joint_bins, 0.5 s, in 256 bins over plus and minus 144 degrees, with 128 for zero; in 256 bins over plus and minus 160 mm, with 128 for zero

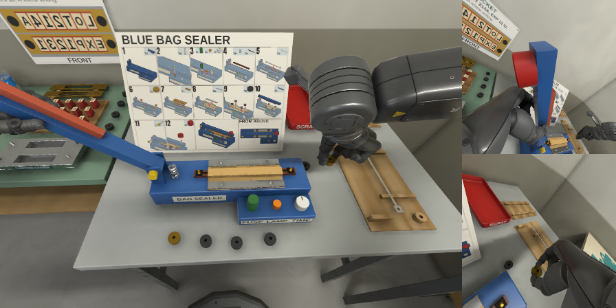R joints 137 42 -118 127 -92 103 -36, 420 -242 109, 1 1 -100, 38 -92 0, 9, tips 15 30 124, 15 63 125, 6 45 63, -11 43 56, -22 42 51. L joints 100 97 -85 117 163 -36 11, 432 270 242, -3 -99 -17, -100 3 0, 16, tips 15 -25 124, 15 -66 126, 6 -45 62, -10 -43 55, -22 -41 51. Torso joints 171. Base. Head -4 40. Camera 166 -4 446, 63 -6 -77, -7 -100 1

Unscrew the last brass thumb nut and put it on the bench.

122 125 124 111 148 131 162 0 128 128 128 128 128 128 128 128 128 128 128 128 128 128 128 128 128 128 128 128 128 128 3 128 128 128 128 128 128 128 128 128 128 128 128 128 128 128 129 128 128 128 128 128
